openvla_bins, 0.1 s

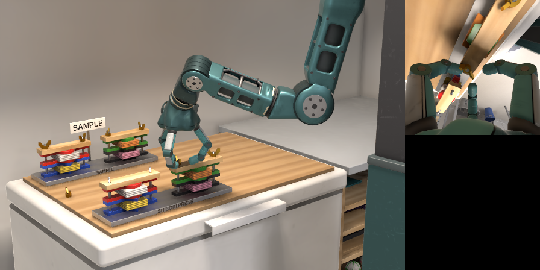R -54 72 1614, 1 96 27, 62 21 -76, 41, tips 0 -29 136, 25 15 136, -25 14 137. Base. Camera 618, -1 -96 -27

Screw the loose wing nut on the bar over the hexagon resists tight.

129 127 127 128 151 135 71 128 128 128 128 128 128 128 128 128 128 128 128
